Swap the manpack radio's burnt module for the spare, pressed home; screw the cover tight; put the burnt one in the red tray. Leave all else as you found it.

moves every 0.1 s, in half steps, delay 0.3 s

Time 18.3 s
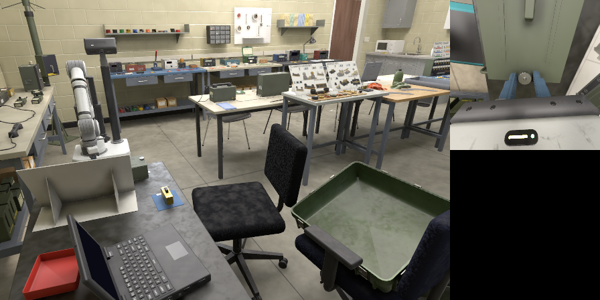C523 R326666586500600500548500412032e294547650

R500500500498598501500
R500498500500570500500
R500498500500540500500
R500500500500516500500
hold
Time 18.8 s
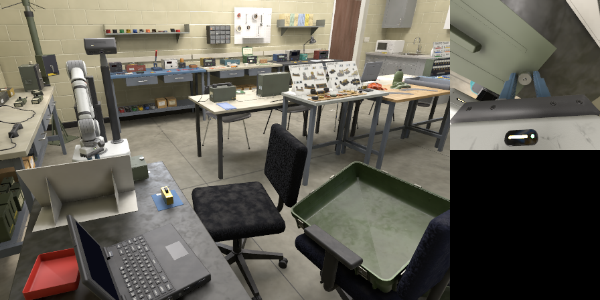C523 R326666586500600500454500411032e295547650

hold
hold
R500500500500500500468
hold
hold
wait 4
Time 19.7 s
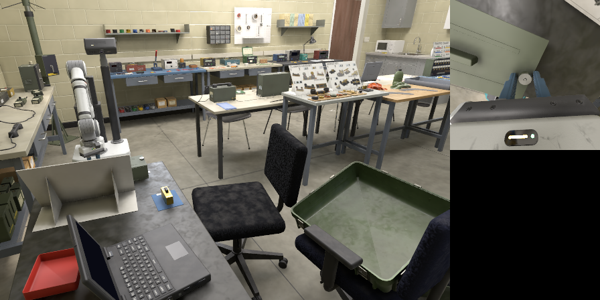C523 R326666586500600500438500421032e295547650

hold
R500496500500492500500
R500494500500476500500
R500492500500448500500
R500492500500416500500
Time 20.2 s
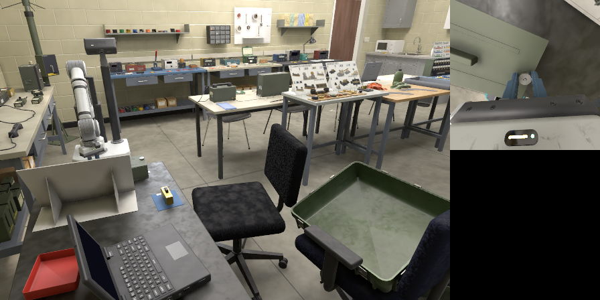C523 R326666586500600500439500421024e295547650

R500492500500396500500
R500492500500388500500
R500492500500388500500
R500492500501388497500
R500492500501386497500
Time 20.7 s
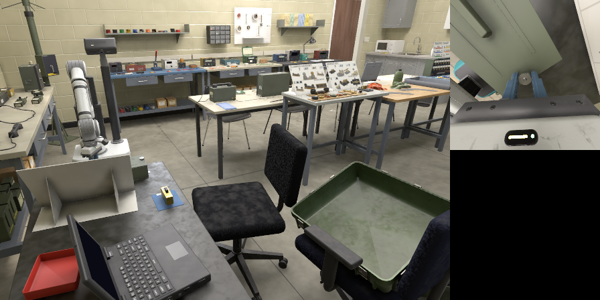C523 R326666586500600500500500400024e295547650

R500492500502386499500
R500492500500388500500
R500492500500388500500
R500492500499386498500
R500492500501386497500
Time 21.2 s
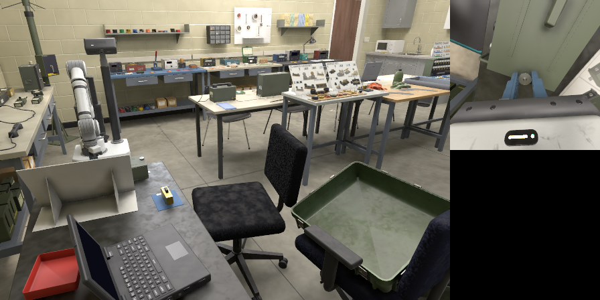C523 R326666586500600500585500448024e295547650

R500492500502388499500
R500492500500388500500
R500492500499386498500
R500492500499386498500
R500492500499388498500
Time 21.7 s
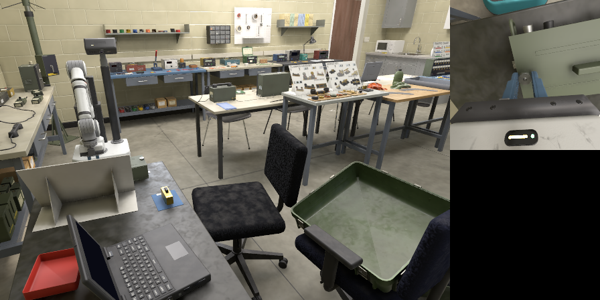C523 R326666586500600500589500545024e295547650

R500492500501388497500
R500492500501388497500
R500492500499386498500
R500492500499386498500
R500494500500388500500
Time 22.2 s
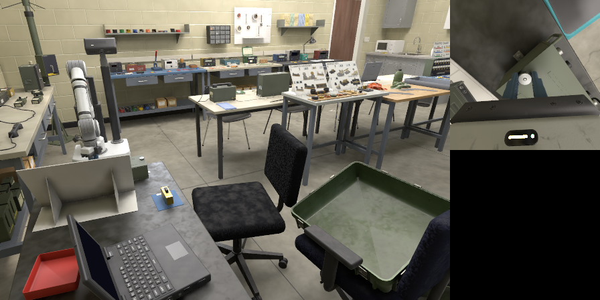C523 R326666586500600500508500600024e295547650

R500494500500388500500
R500494500501386497500
R500494500501386497500
R500494500500388500500
R500494500500404500500
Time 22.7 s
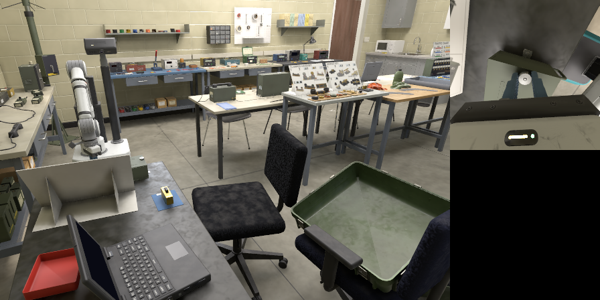C523 R326666586500600500419500559024e295547650

R500494500500430500500
R500494500499460498500
R500494500499482498500
hold
R500494500500500500500
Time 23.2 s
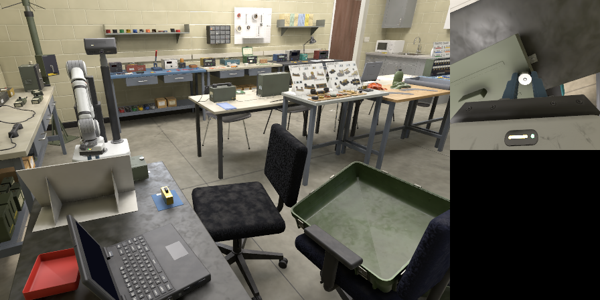C523 R326666586500600500402500481024e295547650

hold
hold
R500494500500500500515
R500494500500500500508
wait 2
R499502503500510500500
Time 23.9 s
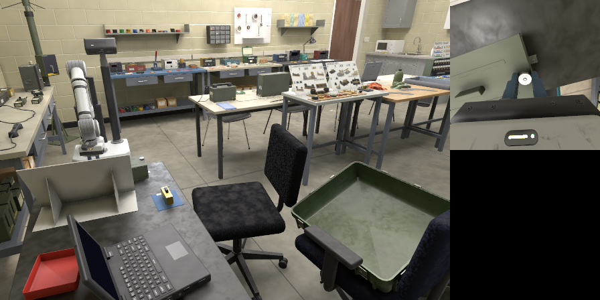C523 R326665586500600500403500477028e295547650

R499504503500524500500
R500504500500552500500
R500504500500584500500
R500502500500604500500
R500500500501612502500
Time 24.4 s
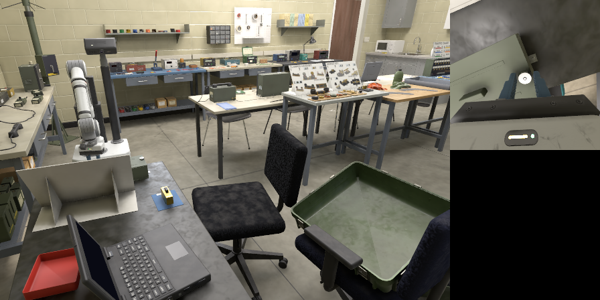C523 R326665586500600500401500489032e294547651

R500498500501612502500
R500500500501612502500
R500500500498612501500
R500500500498614501500
R501498502500614500500
